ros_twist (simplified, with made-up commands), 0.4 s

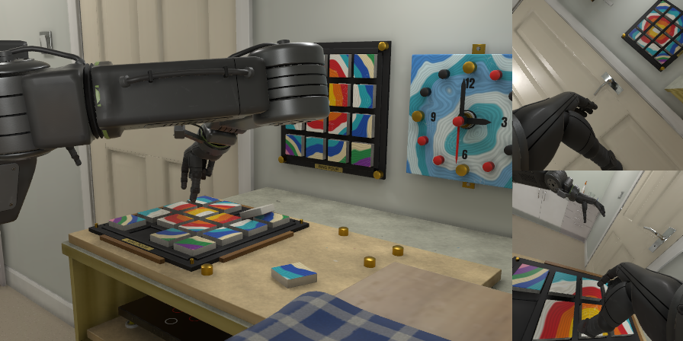R 480 -6 86, -14 18 -97, 45 89 10, 41, tips 12 3 104, 12 76 105, 6 36 62, -9 34 56, -18 33 50. L 500 380 130, 71 0 -71, -71 0 -71, 81, tips 13 10 103, 18 -89 104, 3 -90 105, -11 -90 102, -24 -88 86. Base. Camera -187 -801 344, 72 66 -21, 68 -74 -1

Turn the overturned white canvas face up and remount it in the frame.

right_twist: {linear: {x: 0.065, y: -0.080, z: 0.006}, angular: {x: 0.20, y: 0.24, z: -0.63}}
right_gripper: {position: 0.041}
right_thumb: {thumb_x: 0.000, thumb_y: 0.000, thumb_z: 0.000}
right_index: {index_x: 0.000, index_y: 0.000, index_z: 0.000}
right_middle: {middle_x: 0.000, middle_y: 0.000, middle_z: 0.000}
right_ring: {ring_x: 0.000, ring_y: 0.000, ring_z: 0.000}
right_little: {little_x: 0.000, little_y: 0.000, little_z: 0.000}
left_twist: {linear: {x: 0.000, y: 0.000, z: 0.000}, angular: {x: 0.00, y: 0.00, z: 0.00}}
left_gripper: {position: 0.081}
left_thumb: {thumb_x: 0.000, thumb_y: 0.000, thumb_z: 0.000}
left_index: {index_x: 0.000, index_y: 0.000, index_z: 0.000}
left_middle: {middle_x: 0.000, middle_y: 0.000, middle_z: 0.000}
left_ring: {ring_x: 0.000, ring_y: 0.000, ring_z: 0.000}
left_little: {little_x: 0.000, little_y: 0.000, little_z: 0.000}
cmd_vel: {linear: {x: 0.000, y: 0.000}, angular: {z: 0.000}}
